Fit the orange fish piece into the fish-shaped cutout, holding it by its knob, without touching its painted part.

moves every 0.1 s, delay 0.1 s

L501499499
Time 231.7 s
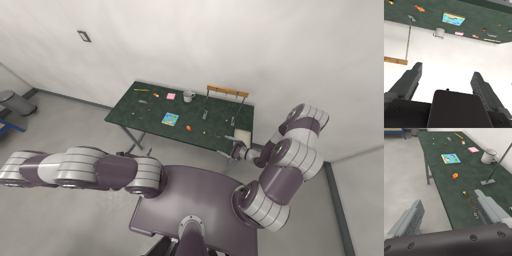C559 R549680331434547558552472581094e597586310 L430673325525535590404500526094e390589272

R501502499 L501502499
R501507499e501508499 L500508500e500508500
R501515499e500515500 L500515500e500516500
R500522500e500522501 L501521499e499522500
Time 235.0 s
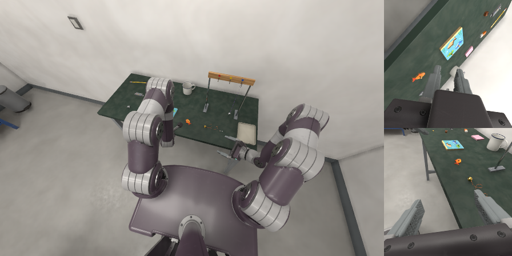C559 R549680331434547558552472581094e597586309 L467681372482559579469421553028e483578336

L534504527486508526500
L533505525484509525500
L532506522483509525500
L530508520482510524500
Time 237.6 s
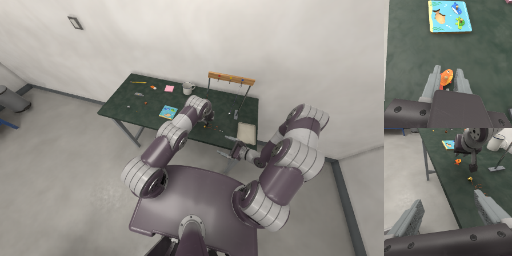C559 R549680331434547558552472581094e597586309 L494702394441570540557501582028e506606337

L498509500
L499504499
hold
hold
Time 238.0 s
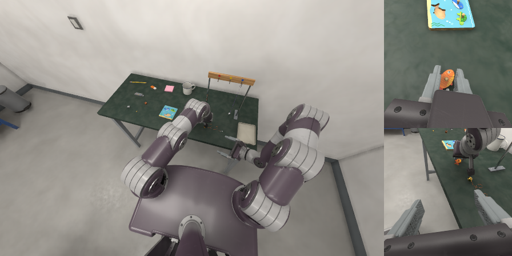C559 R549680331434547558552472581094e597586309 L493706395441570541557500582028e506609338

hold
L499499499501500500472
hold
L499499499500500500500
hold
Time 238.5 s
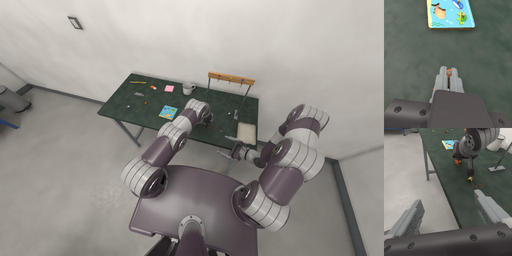C559 R549680331434547558552472581094e597586309 L493706395441569541557500582006e506609338

L499498500
L499496500
L499492499
L499489498
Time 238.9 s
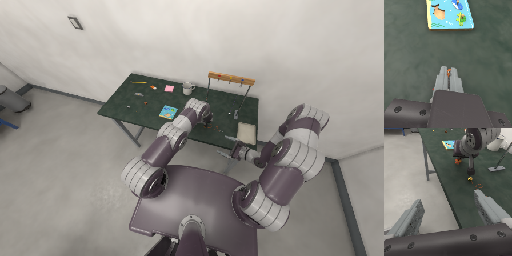C559 R549680331434547558552472581094e597586309 L493704395441569541557500582006e506607338

L499488499
L499488500
L499491500
hold
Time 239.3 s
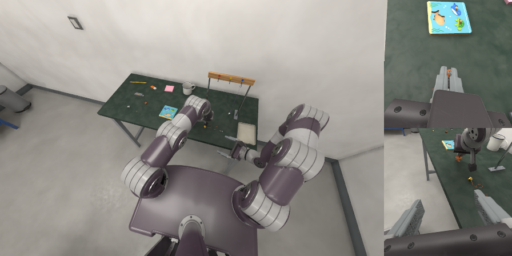C559 R549680331434547558552472581094e597586309 L493700395441569541557500582006e506603338

hold
hold
L497497500500504500500
L495495501500510500500
L490491504500517500500
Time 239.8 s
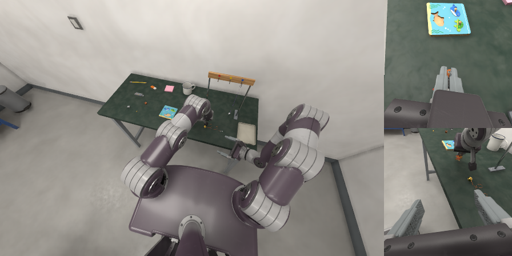C559 R549680331434547558552472581094e597586309 L492699395443569544561500579006e505600338

L485488506499523500500
L483488507498528499500
L482490508497530499500
L481492508497530500500
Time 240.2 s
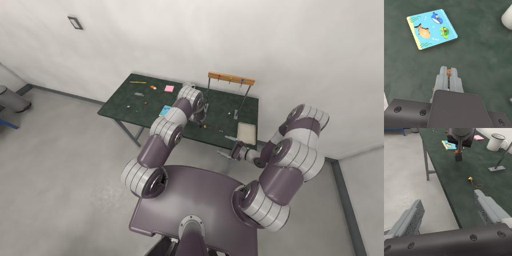C559 R549680331434547558552472581094e597586309 L486694399463570561586501552006e495588340

L480493508497530500500
L480494508496530500500
L480495509496531501500
L480496509497531501500
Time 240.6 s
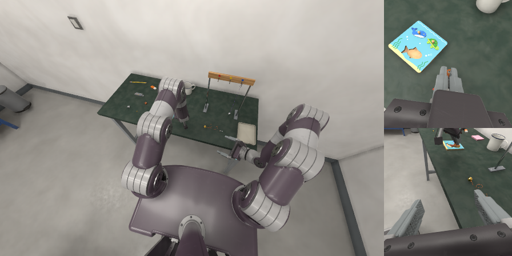C559 R549680331434547558552472581094e597586309 L478692403491574567600504509006e476582344

L479497509497531501500
L479499508497531502500
L480500508498531503500
L481501508499530502500
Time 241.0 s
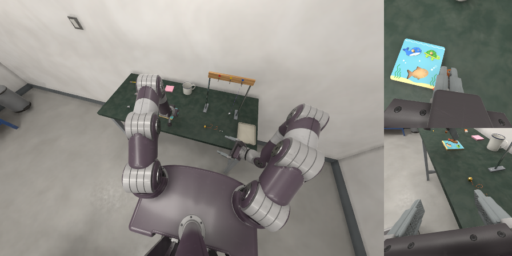C559 R549680331434547558552472581094e597586309 L469691406519577560592506462006e457583345

L481502507499531502500
L482504506500531503500
L483505504500531502500
L486506502500528501500
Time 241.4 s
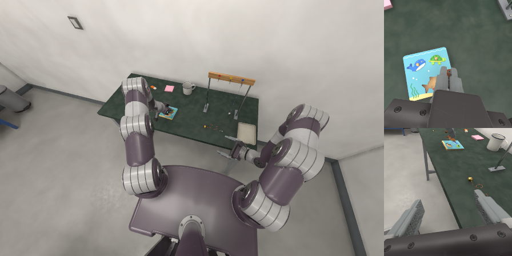C559 R549680331434547558552472581094e597586309 L462693410542579545565509424006e444590347

L489506500500523501500
L493504499500516501500
L496502499500510501500
L499500499
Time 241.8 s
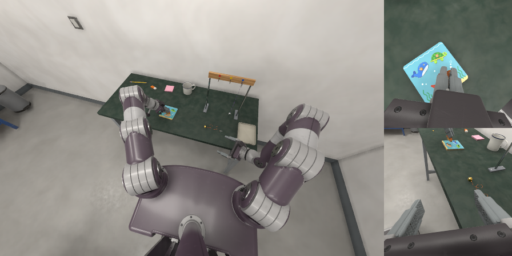C559 R549680331434547558552472581094e597586309 L457696410552580530539509408007e440599347

hold
hold
L501499499500501500500
hold
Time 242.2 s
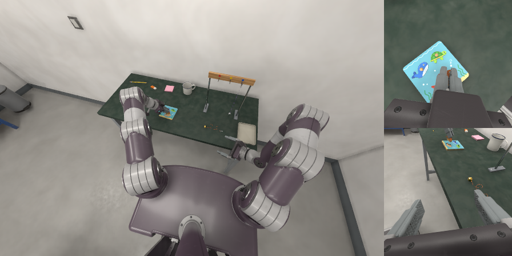C559 R549680331434547558552472581094e597586309 L457696410552580529537509407007e439600347

hold
hold
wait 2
L502499498
hold
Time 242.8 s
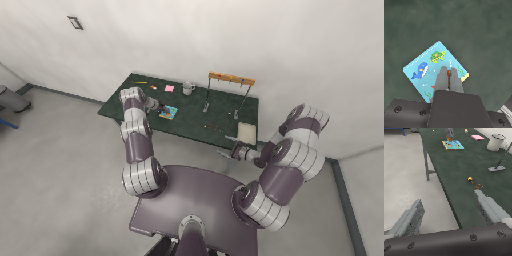C559 R549680331434547558552472581094e597586309 L457696410553580528536509407007e440599347

hold
L500498499
hold
L500500499501499500500
L499503499501496500500
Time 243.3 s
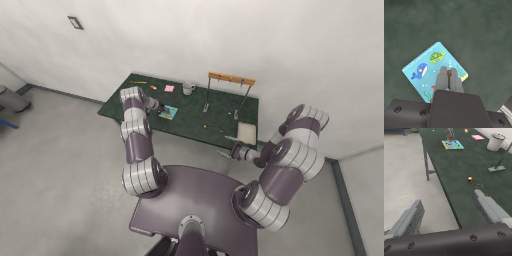C559 R549680331434547558552472581094e597586309 L457696410553580529536510407007e440599347

L498505500501493500500
L498506501501490500500
L499506501501490501500
L499508499501494501500
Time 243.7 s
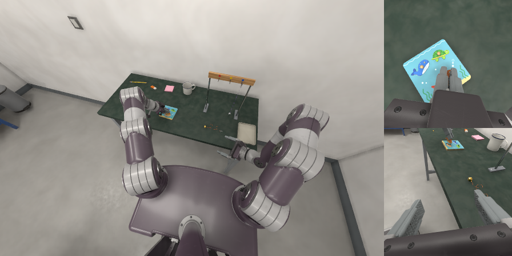C559 R549680331434547558552472581094e597586309 L457699411548580536548511413007e440599347

L499507499501497500500
L500504499
L500501499
hold
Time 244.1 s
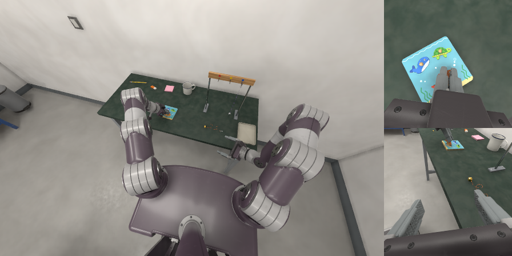C559 R549680331434547558552472581094e597586309 L456702411547579538551511414007e440601347

hold
L500499499
L500501499
L501503499
L502503499
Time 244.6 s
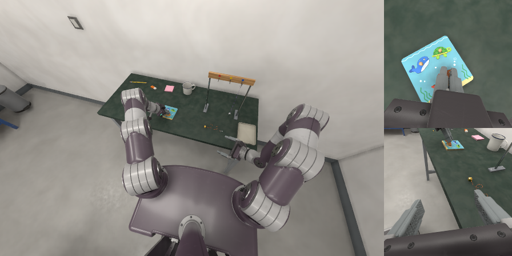C559 R549680331434547558552472581094e597586309 L456703411547579538550511414007e440602348

L503502498
L502501498500500498500
L500501499500500495500
L499501499500500492500
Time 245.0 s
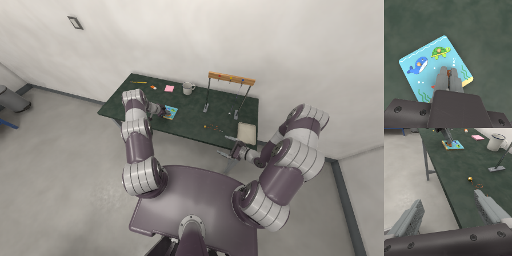C559 R549680331434547558552472581094e597586309 L457704411550578538551509414007e439604348

L498500499500500491500
L498500499500500491500
L499500499500500491500
L499500499500500494500
